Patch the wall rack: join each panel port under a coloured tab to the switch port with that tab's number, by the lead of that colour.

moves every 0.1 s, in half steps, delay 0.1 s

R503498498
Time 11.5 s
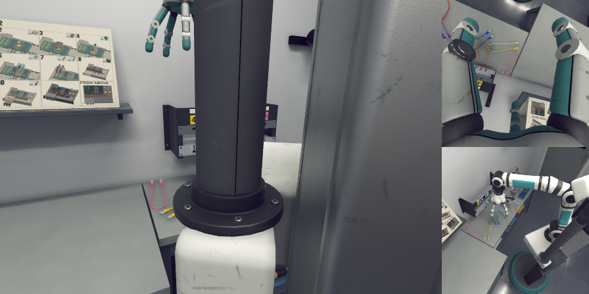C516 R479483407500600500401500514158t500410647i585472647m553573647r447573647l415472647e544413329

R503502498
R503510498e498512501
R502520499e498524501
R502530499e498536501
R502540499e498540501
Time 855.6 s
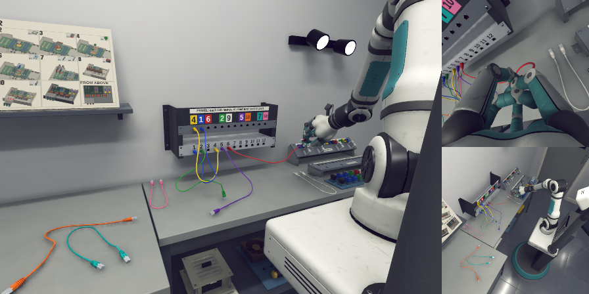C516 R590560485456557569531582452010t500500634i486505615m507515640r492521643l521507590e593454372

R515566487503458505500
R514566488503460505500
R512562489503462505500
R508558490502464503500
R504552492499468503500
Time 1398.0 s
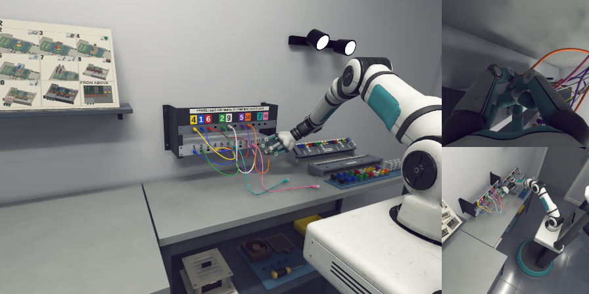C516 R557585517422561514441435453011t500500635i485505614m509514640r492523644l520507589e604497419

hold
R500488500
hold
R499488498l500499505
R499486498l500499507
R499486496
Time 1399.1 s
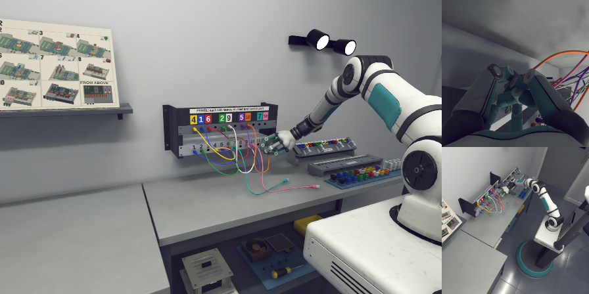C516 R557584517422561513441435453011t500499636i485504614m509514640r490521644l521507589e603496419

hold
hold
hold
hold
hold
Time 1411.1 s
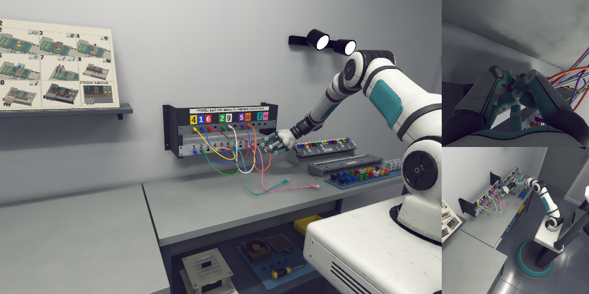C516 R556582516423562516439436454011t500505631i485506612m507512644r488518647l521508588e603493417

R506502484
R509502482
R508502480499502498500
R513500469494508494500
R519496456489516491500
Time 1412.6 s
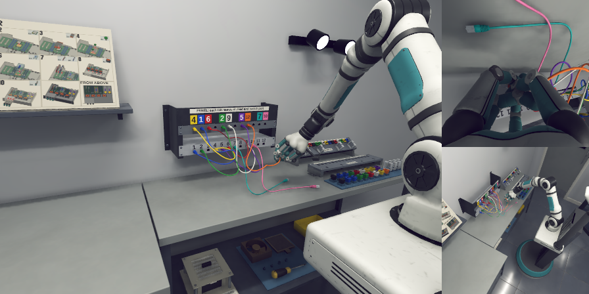C516 R568585490449583524416446509011t500505630i485506612m508512644r488518647l521508588e601469397

R511506471483530492500
R510506469487530492500
R510508469487532492500
R510508469486532490500
R510508469484530491500
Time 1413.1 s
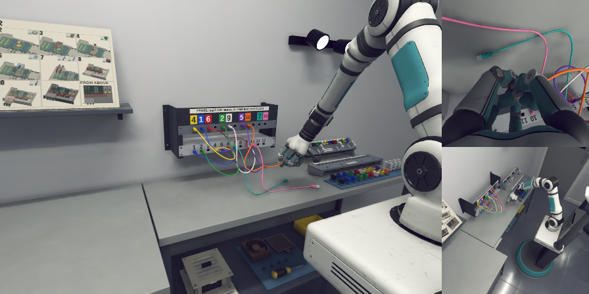C516 R572588482462589524420455540011t500505630i485506612m507511644r488517647l521508588e599464391

R510506472486528493500
R508504483492518496500
hold
hold
hold
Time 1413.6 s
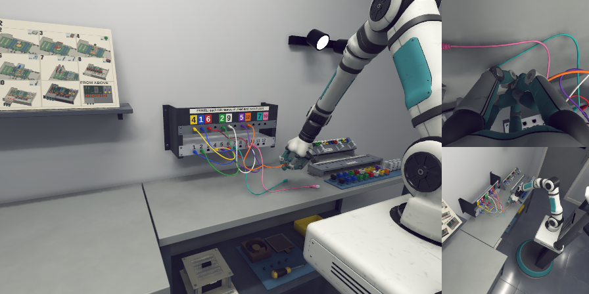C516 R573590478470593523426462556011t500506630i485506612m508511644r488517647l521508588e598462388

hold
R507512486489510505500
R515524473480518509500
R519530468476522511500
R520530469476522511500
R519532468476520511500
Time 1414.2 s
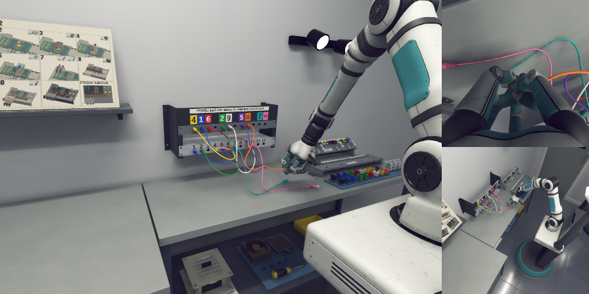C516 R576594473467593515434466567011t500505630i485506612m508511644r488517647l521508588e599464391

R519530470479518512500
R513528477483514511500
R510526486490510510500
R506524491493504507500
R504522495495502503500
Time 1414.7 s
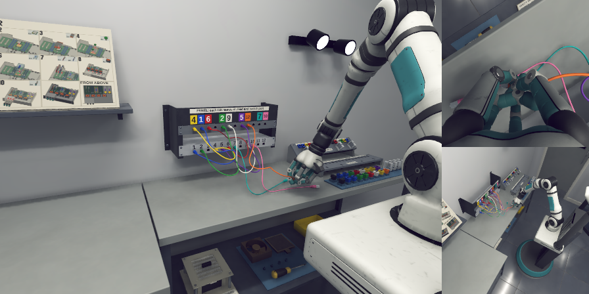C516 R579601467460592505448473581011t500505630i485506612m508511644r488517647l521508588e603468396

R502520496497500502500
R501518497499500503500
R502512499499500503500
hold
hold
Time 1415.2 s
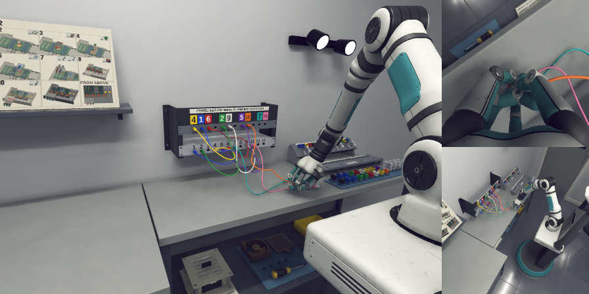C516 R580608466457590502450474582011t500506630i485506612m508511644r488517647l521508588e604472400

hold
Rt500489510m505507501r496506500
Rt500489505r496505500
Rm506507502r496505500
Rt500489503m505506502r498503500
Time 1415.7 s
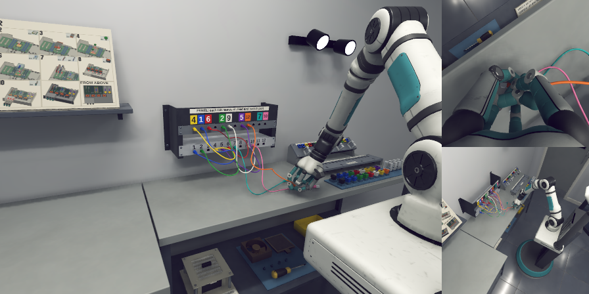C516 R580608466457590502450474582014t500499636i485505613m511515645r486521647l521508588e604472400

Rt500490503r499500500
Rt500490503r500499500
Rt500490502
Rt500494500r501499500
Rt500497499
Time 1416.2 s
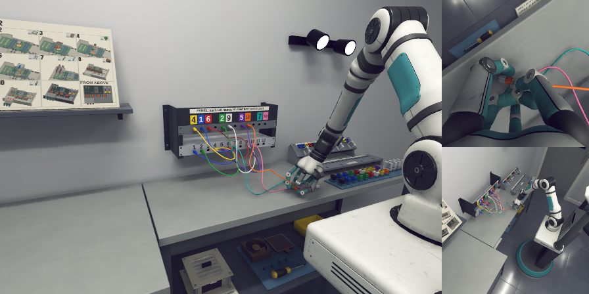C516 R580608466457590502450474582030t500484639i485505613m515521646r484522647l521508589e604472400

Rt500501498
Rt500500499
Rt500495506
Rt500492509
Rt500493507
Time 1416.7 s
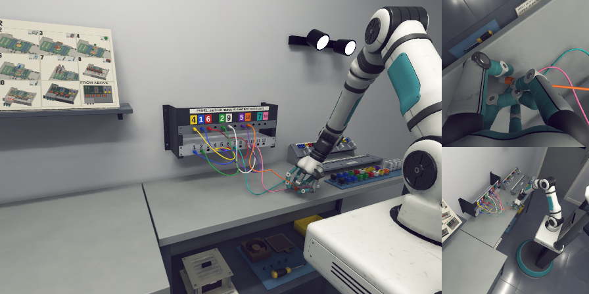C516 R580608466457590502450474582032t500480640i485505613m515521646r485521647l521508589e604472400

hold
hold
hold
hold
hold
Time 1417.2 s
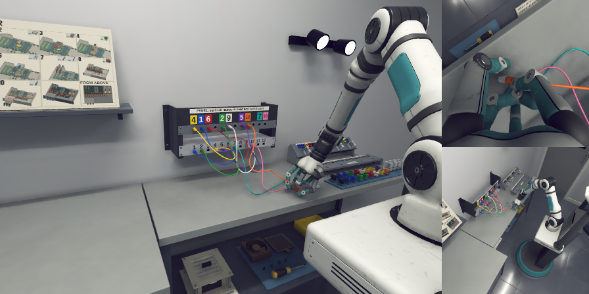C516 R580608466457590502450474582036t500474647i485505613m515521646r485521647l521508589e604472400

hold
hold
hold
hold
hold
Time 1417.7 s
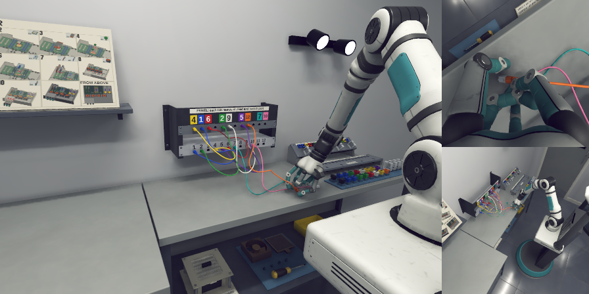C516 R580608466457590502450474582036t500474647i485505613m515521646r485521647l521508589e604472400

hold
hold
hold
hold
hold
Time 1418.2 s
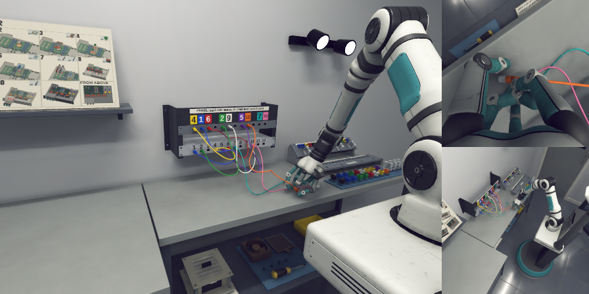C516 R580608466457590502450474582036t500474647i485505613m515521646r485521647l521508589e604472400

hold
hold
hold
hold
hold
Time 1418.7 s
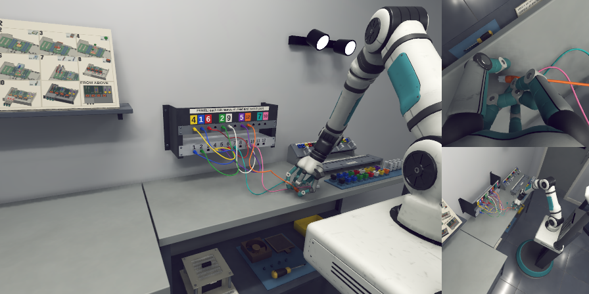C516 R580608466457590502450474582036t500474647i485505613m515521646r485521647l521508589e604472400

hold
hold
hold
hold
hold
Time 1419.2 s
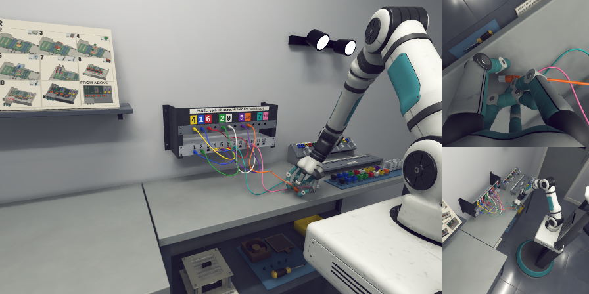C516 R580608466457590502450474582036t500474647i485505613m515521646r485521647l521508589e604472400

hold
hold
hold
hold
hold
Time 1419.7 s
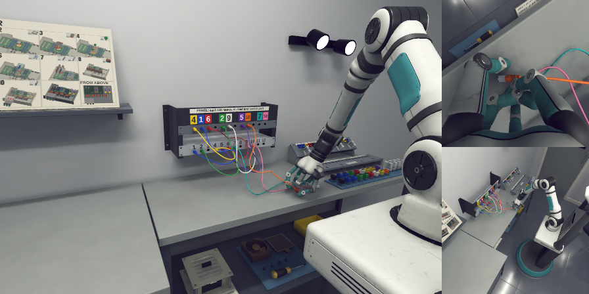C516 R580608466457590502450474582036t500474647i485505613m515521646r485521647l521508589e604472400

hold
hold
hold
hold
hold
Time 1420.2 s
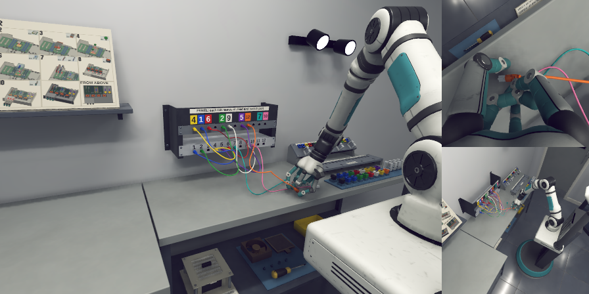C516 R580608466457590502450474582036t500474647i485505613m515521646r485521647l521508589e604472400

hold
hold
hold
hold
hold
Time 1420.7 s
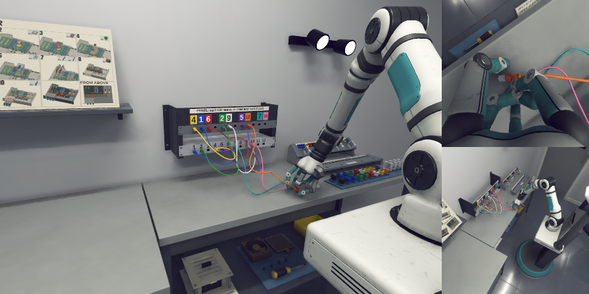C516 R580608466457590502450474582036t500474647i485505613m515521646r485521647l521508589e604472400

hold
hold
hold
hold
hold
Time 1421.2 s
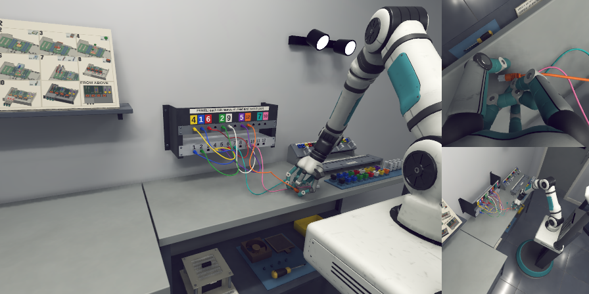C516 R580608466457590502450474582036t500474647i485505613m515521646r485521647l521508589e604472400

hold
hold
hold
hold
hold
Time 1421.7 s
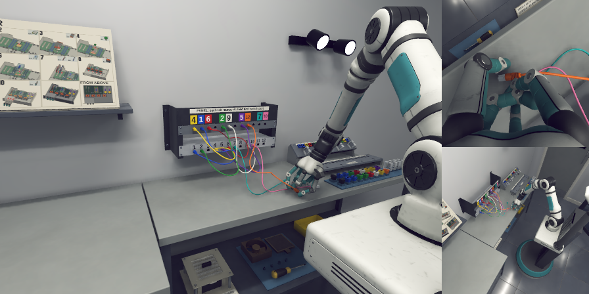C516 R580608466457590502450474582036t500474647i485505613m515521646r485521647l521508589e604472400

hold
hold
hold
hold
hold
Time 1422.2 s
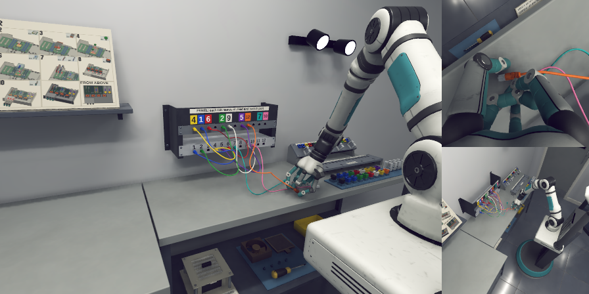C516 R580608466457590502450474582036t500474647i485505613m515521646r485521647l521508589e604472400

hold
hold
hold
hold
hold
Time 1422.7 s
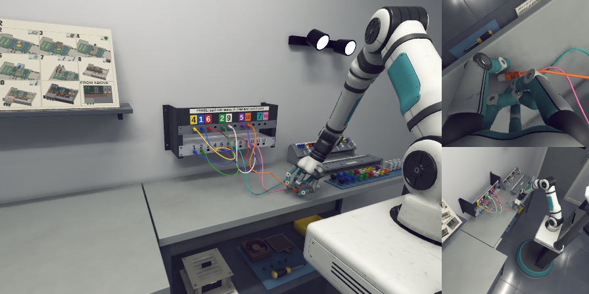C516 R580608466457590502450474582036t500474647i485505613m515521646r485521647l521508589e604472400

hold
hold
hold
hold
R501498497506512506500
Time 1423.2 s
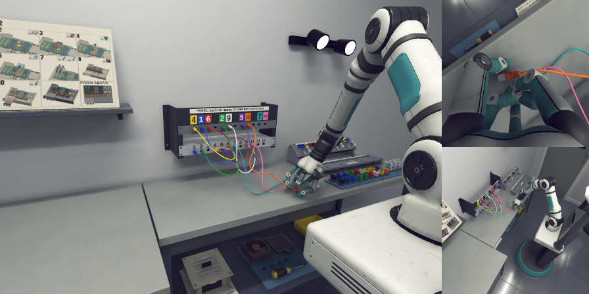C516 R580608466457590502450474582036t500474647i485505613m515521646r485521647l521508589e604472400

R502498496511524512500
R506498494513530513500
R504498495513530513500
R503500493513530513500
R503500493515530512500
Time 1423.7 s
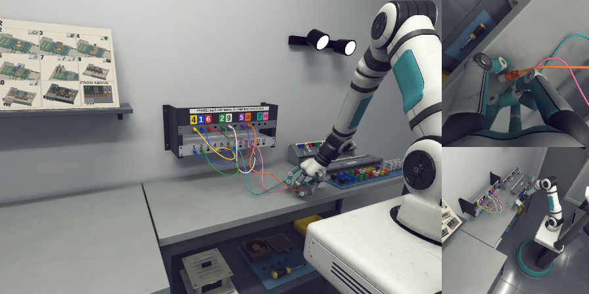C516 R580607466451585519469463588036t500474647i485505613m515521646r485521647l521508589e606469397

R503500493515530512500
R503498493514528510500
R502498496509518506500
R502498499
hold
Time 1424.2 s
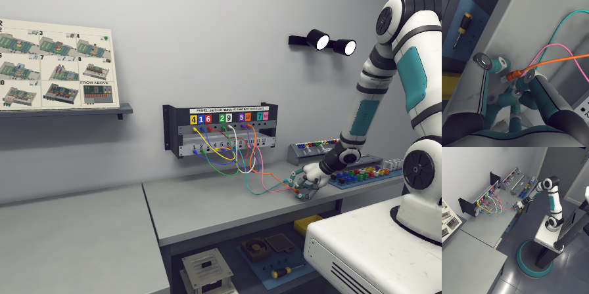C516 R580607465451578540494451587036t500474647i485505613m515521646r485521647l521508589e607468395

hold
hold
R500498500503500498500
R498498501504500495500
hold
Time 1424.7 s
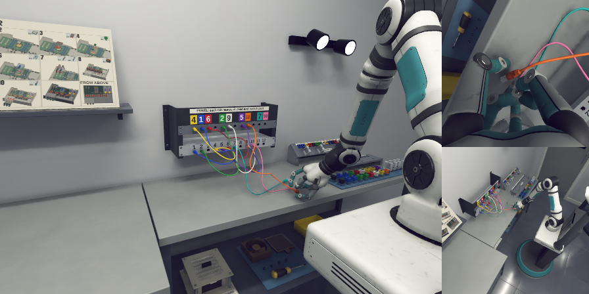C516 R580608465452577541494450587036t500474647i485505613m515521646r485521647l521508589e607468395

hold
hold
Rt500513501m495493500r505493500
Rt500523492m489485491r511485491
Rt500529483m489485491r511485491
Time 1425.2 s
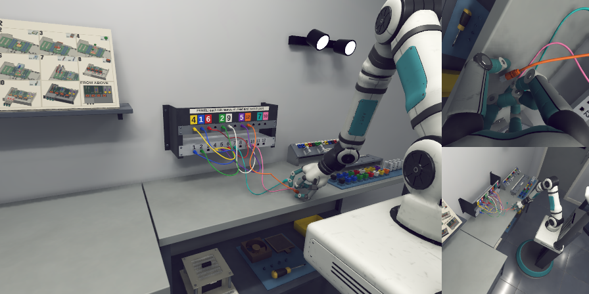C516 R580607466453578542494450586033t500476647i485505613m515520647r485521647l521508589e606467395

Rt500530477m490486490r510486490
Rt500527473m491487488r509486489
Rt500526469
Rt500525471r507483488
Rt500525475m491486489r504481489
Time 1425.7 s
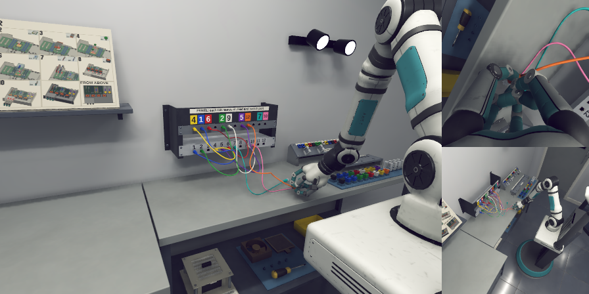C516 R580608466453578542494450586006t500496639i485505613m507511641r494516644l521508589e606467395

Rt500523477r503479488
Rt500522478m491484488r503477487
hold
hold
hold
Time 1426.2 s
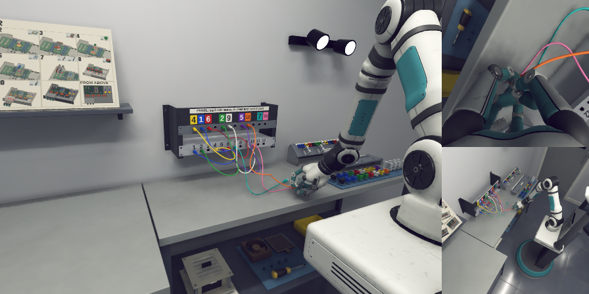C516 R580608466453578542494450586007t500499637i485505613m507513642r495519644l521508589e606467395

R502496499r503482490
R500494500t500519481
R500492500r503481490
R501490497
R501484497
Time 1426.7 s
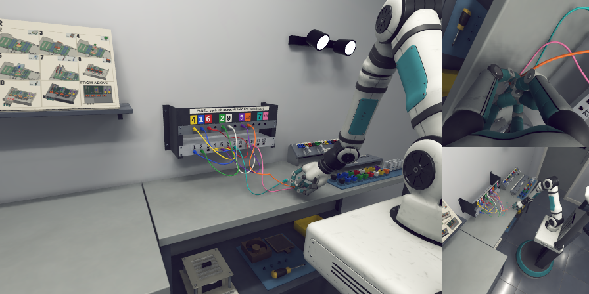C516 R580607466453578542494450586007t500500637i485505613m507513642r495519644l521508589e606467394

R501480497
R502476499
R502478499
R501486497
R501494497
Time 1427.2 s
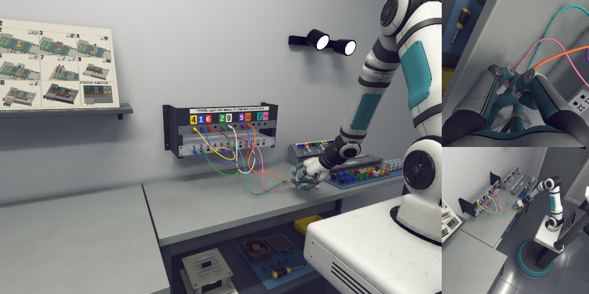C516 R580602466453578542494450586008t500499637i485505613m507513642r495519644l521508589e606464391

hold
hold
R497482507496490493500
R493464512491478487500
R492456517489472481500
R493456519490470478500
